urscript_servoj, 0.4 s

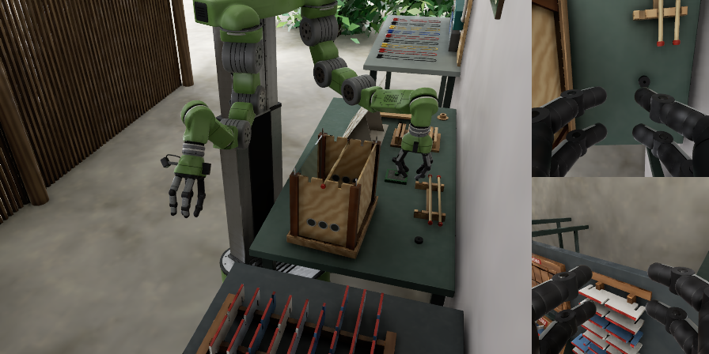R joints 62 -10 69 73 140 119 -41, 330 -666 353, 27 -51 -82, -39 72 -57, 46, tips 18 -31 147, 18 31 147, -18 31 147, -18 -31 147. L joints -17 31 42 35 125 141 -16, 612 39 256, -2 2 -100, 93 37 -1, 23, tips 18 19 146, 18 -20 146, -18 -20 146, -18 19 147. Torso joints 741. Base. Camera 1201 -1212 1085, -60 59 -54, 72 70 -4
servoj([1.0824, -0.1766, 1.2005, 1.2737, 2.4350, 2.0800, -0.7078]) # right
rq_move(161) # right
set_thumb([0.018, -0.031, 0.147]) # right
set_index([0.018, 0.031, 0.147]) # right
set_middle([-0.018, 0.031, 0.147]) # right
set_ring([-0.018, -0.031, 0.147]) # right
servoj([-0.2941, 0.5384, 0.7417, 0.6035, 2.1761, 2.4540, -0.2791]) # left
rq_move(209) # left
set_thumb([0.018, 0.019, 0.146]) # left
set_index([0.018, -0.020, 0.146]) # left
set_middle([-0.018, -0.020, 0.146]) # left
set_ring([-0.018, 0.019, 0.147]) # left
set_torso([0.741])
set_base([0.000, 0.000, 0.0000])

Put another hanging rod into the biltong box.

rq_move(162) # right
servoj([-0.1532, 0.4843, 0.6285, 0.6835, 2.2909, 2.2818, -0.2695]) # left
rq_move(208) # left
set_middle([-0.018, -0.019, 0.146]) # left
set_ring([-0.018, 0.020, 0.146]) # left
set_base([0.000, 0.000, 0.0001])
